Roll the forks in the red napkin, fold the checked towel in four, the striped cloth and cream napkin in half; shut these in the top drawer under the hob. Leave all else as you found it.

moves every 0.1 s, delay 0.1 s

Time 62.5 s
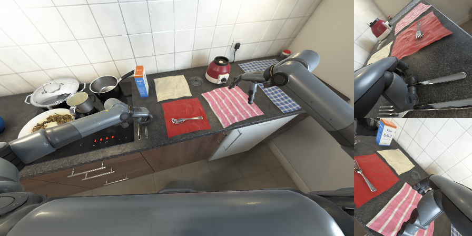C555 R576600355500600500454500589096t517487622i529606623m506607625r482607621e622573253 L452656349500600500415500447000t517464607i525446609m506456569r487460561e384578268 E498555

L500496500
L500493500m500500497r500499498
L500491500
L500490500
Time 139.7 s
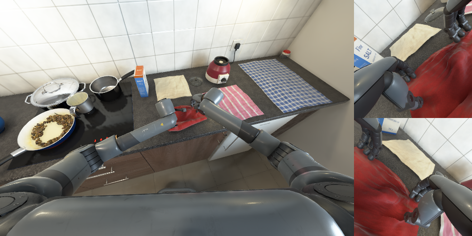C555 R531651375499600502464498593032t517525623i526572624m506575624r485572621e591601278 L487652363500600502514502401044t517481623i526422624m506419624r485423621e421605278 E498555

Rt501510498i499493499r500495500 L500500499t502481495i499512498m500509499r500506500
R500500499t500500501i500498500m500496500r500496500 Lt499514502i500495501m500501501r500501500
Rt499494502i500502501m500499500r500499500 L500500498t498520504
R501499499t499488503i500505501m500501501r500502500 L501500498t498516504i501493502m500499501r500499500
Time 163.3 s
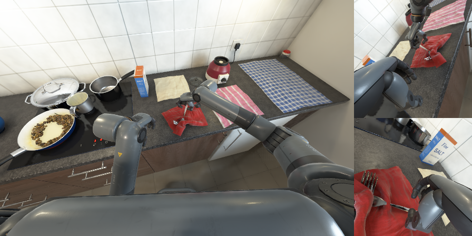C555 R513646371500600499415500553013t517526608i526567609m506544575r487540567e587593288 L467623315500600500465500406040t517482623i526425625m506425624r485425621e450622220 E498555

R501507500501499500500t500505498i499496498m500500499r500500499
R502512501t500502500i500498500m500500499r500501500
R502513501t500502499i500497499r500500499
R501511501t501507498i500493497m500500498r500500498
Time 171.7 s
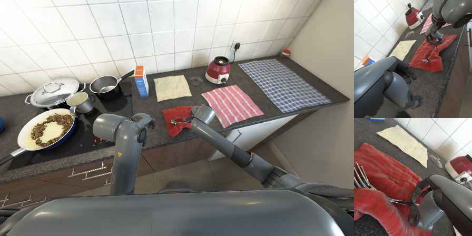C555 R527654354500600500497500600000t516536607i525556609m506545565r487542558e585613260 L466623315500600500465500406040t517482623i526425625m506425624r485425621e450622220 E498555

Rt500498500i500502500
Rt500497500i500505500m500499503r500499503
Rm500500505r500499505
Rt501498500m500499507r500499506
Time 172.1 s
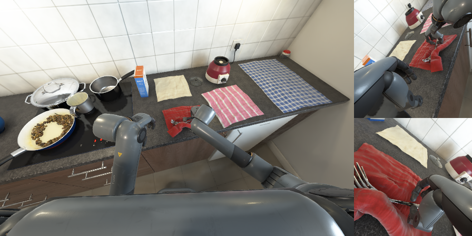C555 R527654354500600500498500600003t516532607i525560609m506544568r487541561e585613260 L466623315500600500465500406040t517482623i526425625m506425624r485425621e450622220 E498555

Rm500500506r500499505
Rm500500504
Rm500500502r500500502
R500499500m500500501r500500501
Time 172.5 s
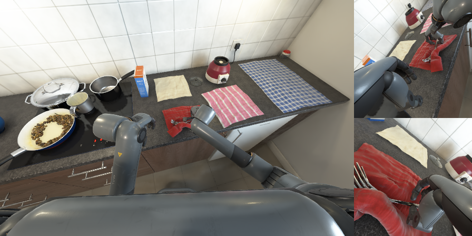C555 R527654354500600500497500600005t517531607i525561609m506544574r487540566e585613260 L466623315500600500465500406040t517482623i526425625m506425624r485425621e450622220 E498555

Rt500499500i500501499m500500501
R500498500
R500497500t500498500i500502500
R501493501
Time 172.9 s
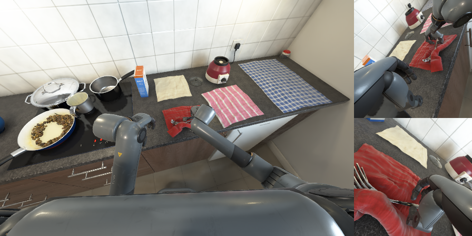C555 R527653354500600500497500600006t517531607i525562608m506544575r487540566e585613260 L466623315500600500465500406040t517482623i526425625m506425624r485425621e450622220 E498555

R502489502t500498500i500502500
R503485502
R503482501500499500500i500501500
R505482500500494500500
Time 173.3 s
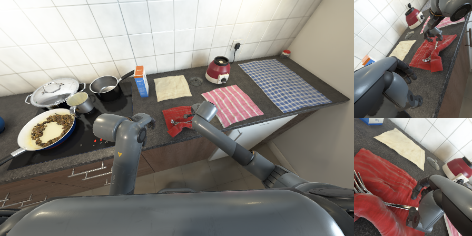C555 R528648355500600500497500600009t517529607i526564609m506544575r487540566e586612261 L466623315500600500465500406040t517482623i526425625m506425624r485425621e450622220 E498555

R507484498500488500500e519489502
R509485494500485500500
R512485492500485500500
R513485489500486500500
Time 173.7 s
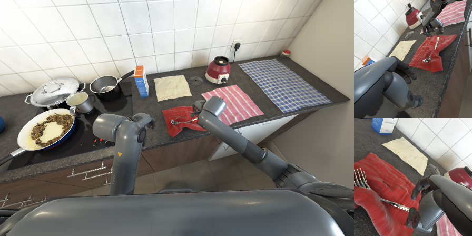C555 R532640353500600501477499597009t517529607i526564609m506544575r487540566e595607261 L466623315500600500465500406040t517482623i526425625m506425624r485425621e450622220 E498555

R513486488499487500500
R508491492499491500500
hold
hold
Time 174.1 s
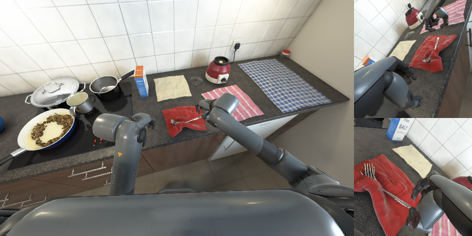C555 R535636349501600500464500593009t517529607i526564609m506544575r487540566e601603259 L466623315500600500465500406040t517482623i526425625m506425624r485425621e450622220 E498555

hold
R500500500
hold
Rt500497504i500505506m500500504r500500501
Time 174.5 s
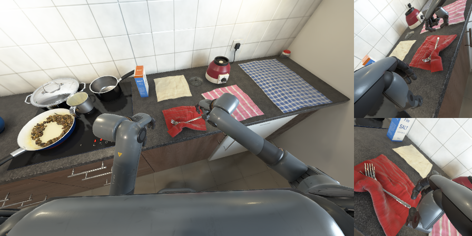C555 R535636349501600500464500593009t517529607i526564609m506544575r487540566e602603259 L466623315500600500465500406040t517482623i526425625m506425624r485425621e450622220 E498555

Rt499486513i501517515m500505523r500498513
Rt499472516i503532515m500529543r500511539
Rt500467511i503532508m500552543r497547552
Rt501473502i502523499m500551525r495564539
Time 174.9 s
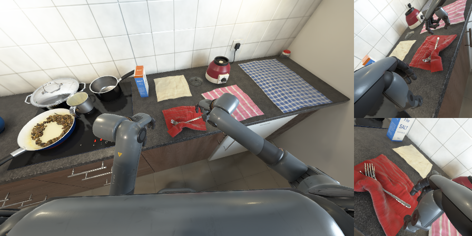C555 R535636349501600500464500593049t516509623i527590625m506558610r487542594e601603259 L466623315500600500465500406040t517482623i526425625m506425624r485425621e450622220 E498555

Rt501485498m500532508r496548516
Rm500518500r498523500
Rr499511498
hold
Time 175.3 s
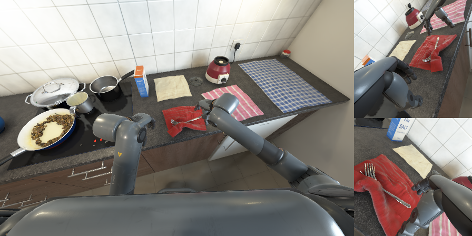C555 R535636349501600500464500593096t517488622i529602625m506604626r483600622e601603259 L466623315500600500465500406040t517482623i526425625m506425624r485425621e450622220 E498555

R500500499i500502499r500503499 L501500501t500501500i500499500m500499500r500499500
R500500496t500505502i500499500m500499500 L506502504500498500500e495501502
R500501493500499500500t500501501i500501500m500498500r500498500 L511504507500495500500t500502500i500498500m500498500r500498500e488502505
R500502491t500503501i500501500m500499500r500497500 L513506508500494500500e485502507
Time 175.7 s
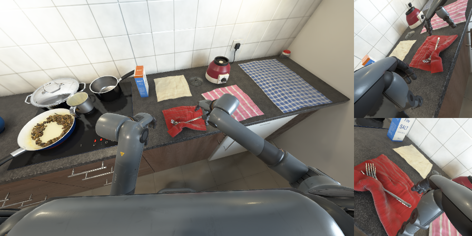C555 R535636348501600500464500593095t517490623i528598626m506606625r482605621e602603257 L469624317500600500468500405042t517482623i526424625m506424624r485424621e447622221 E498555

R500502491500499500500t500503501m500498500 L514507508500494500500t500502500i500498500m500498500r500498500e485502508
R500502491500498500500t500504501i500500499m500496500r500496500 L513507507501494500500e485502508
R500502492t500505501i500497500r500495500 L513508507501494500500t500502500i500498500m500498500r500498500e486501508
R501503493500499500500i500497499m500496500 L513508506500494499500e487501510
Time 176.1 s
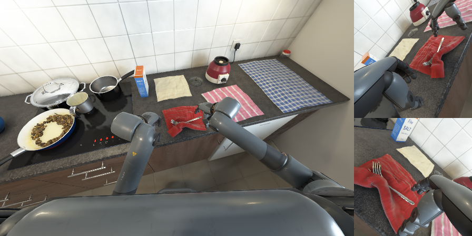C555 R535637344501600500462500592091t517493624i528599625m506603625r483601621e603603255 L474626319499600500476500403045t517484623i526422625m506422625r485422621e443623224 E498555

R501503494500499500500t500504500i500497500m500496500r500495500 L513508506500494499500t500502500i500498500m500498500r500498500e487500510
R500503494500498500500i500497500m500496500 L512509505500494500500e487500510
R500503495t500503500i500496500m500496500r500496500 L512510504500495500500t500502500i500498500m500498500r500498500e488500511
R501505496t500503500m500496500r500497500 L513511503500495500500e489500511
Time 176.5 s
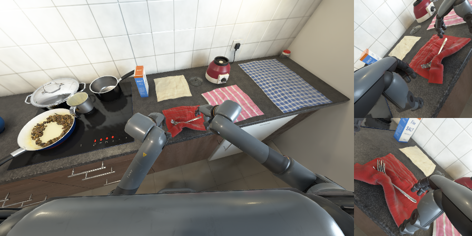C555 R535638342501600501460500592082t517498624i528595625m506598625r483595621e604602252 L480630322500600500485500401049t517486623i527420625m506420625r484420621e437623229 E498555

R501505496499500500500i500497500m500496500r500496500 L513511503500495500500t500502500i500498500m500498500r500498500e490499513
R502505496t499503500i500498500m500495500 L514512503499495500500m500499500e491499513
R502506497499500500500i500496500m500495500r500496500 L514513503499495499500t500502500m500499500e494499513
R502506498t500502500m500495500 L514514503499495499500i500499500m500499500r500499500e501500509
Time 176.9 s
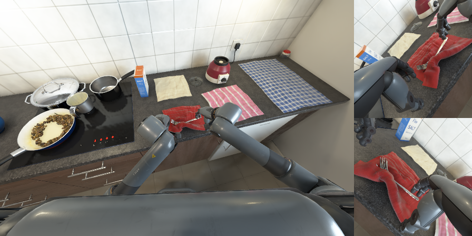C555 R536641340501600500460501592074t517501624i528591625m506593625r483591621e605602251 L486636323500600499493499400053t517488623i527419625m506418624r484418621e433623235 E498555

R502507497499500499500t500502500i500496500m500495500r500496500 L513515502499495500500t500502500i500498500m500498500r500498500e506501506
R503507497i500497500m500496500r500497500 L513514502499495500500e503500508
R503507498499500500500t500502500i500496500m500495500r500495500 L511514502499495500500t500502500e498499511
R501507499499500500500 L508513502499495500500t500501500i500499500m500499500r500499500e499499507
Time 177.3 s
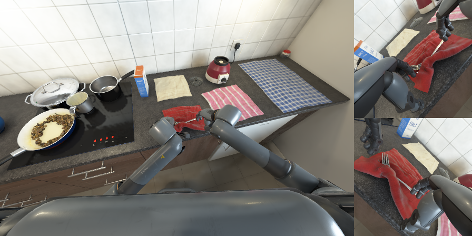C555 R537644339501600498460502592067t517504624i527587625m506587625r484587621e605602249 L491642324500600498501498400056t517490623i527417625m506417624r484417621e433623238 E498555

R500507499t500502500r500498500 L506512501499496500500
R500507498 L504511501
R501507498t500502500 L502510500500499500500
R500507499 L502510500
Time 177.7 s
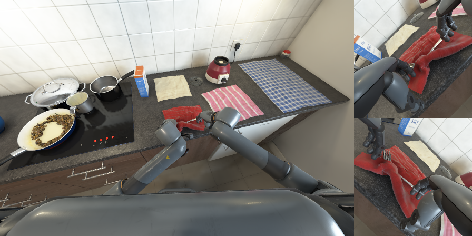C555 R537647338502600497460503592062t517505624i527584625m506584625r484584621e605603248 L494647325500600496506496400057t517490623i527416625m506416624r484416621e434623240 E498555

R500507499t500502500 L502509500
R500507499t500502500 L501509500
R500507499 L500507500
Rt500502500 L500504500
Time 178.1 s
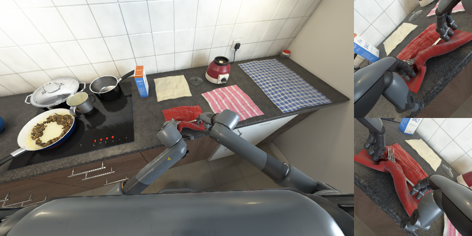C555 R538650338501600498460503592060t517508624i527584625m506584625r484584621e604604247 L494651325500600497506497400057t517490623i527416625m506416624r484416621e434623239 E498555

R500501500t500505500i500497500m500498500r501494500 L500502500
Rt500500499i500499500m500500499r500500501
Rt500503500i500497500m500498500r500498500
Rt500499500i500501500m500501500r500503500
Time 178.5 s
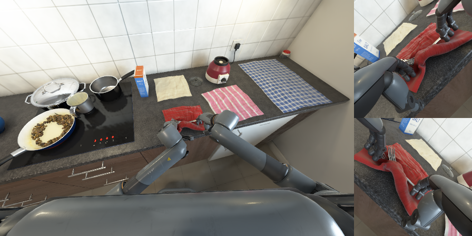C555 R538651338501600498460503592057t517510624i527583625m506583624r484582621e604604247 L495652325500600497506497400057t517490623i527416625m506416624r484416621e434623240 E498555

R501501497 L500501497
R502501493 L501501493
R502501491 L502501491
R502501491 L502501491500500500500
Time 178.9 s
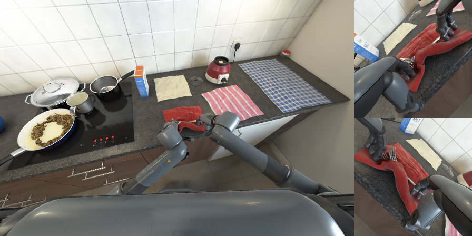C555 R538651336501600498460502592058t517510624i527585625m506584625r484584621e604603246 L495652323500600497506497400058t517490623i527416625m506416624r484416621e434623238 E498555

R502501492 L502501492
R502501492500500500500 L502501492m500500501
R502501492i500498500 L502502491
R502501491 L502502491500500500500
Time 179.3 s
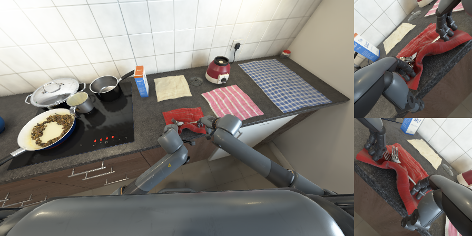C555 R539651332501600498460502592058t517510624i527585625m506584625r484584621e606603241 L496652319500600498506498400058t517490623i527416625m506415625r484416621e434623235 E498555

R502501492 L502502491
R502501492500500500500 L502502491m500502500
R502501492 L502502491
R503501492 L502502492m500503500
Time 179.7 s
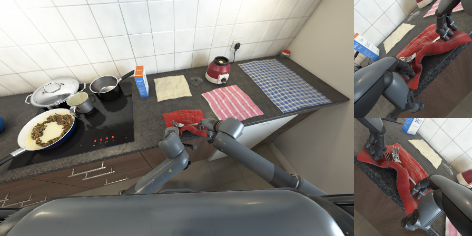C555 R540651329501600499460501592058t517510624i527584625m506584625r484584621e607602239 L497652316500600498506498400058t517490623i527416625m506415625r484416621e433623233 E498555

R503501492500500500500 L502502492500500500500
R502501492 L502502492
Ri500498500 L501502494
Ri500498499
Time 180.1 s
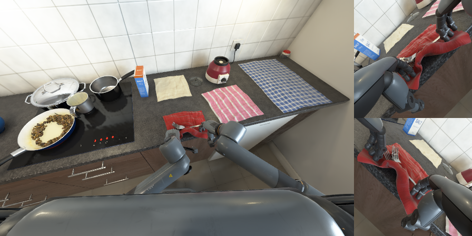C555 R540651326501600499460501592058t517510624i527584625m506584625r484584621e608601235 L498652313500600499506499400058t517490623i527416625m506416625r484416621e433623231 E498555

hold
hold
Ri500501500
R501501500501500500500i500501501 L499502500500500500500
